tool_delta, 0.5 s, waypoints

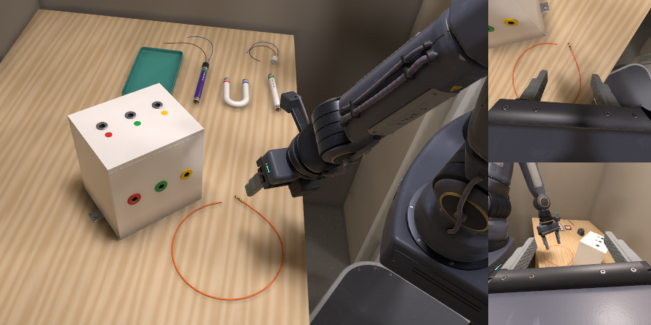R 190 345 853, -39 7 -92, -89 -28 36, 110. L 101 598 523, -27 90 34, 91 13 38, 70. Camera 726, 6 72 69, 100 -9 0

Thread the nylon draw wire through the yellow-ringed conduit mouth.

R500500499500500500500 L466535539501479502500
